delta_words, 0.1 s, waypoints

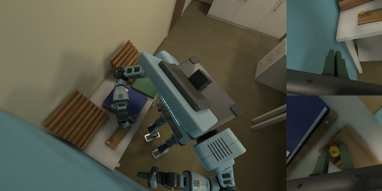R -85 1103 339, 0 100 0, 43 0 -90, 23. L 36 1007 -9, -89 43 12, 38 57 72, 4. Base. Camera 1126, 5 87 48, 100 -6 0

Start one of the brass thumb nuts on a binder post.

R left 1 up 29 away 3 tipaway 0 close 23 L right 0 cw 1 open 3 B500500500
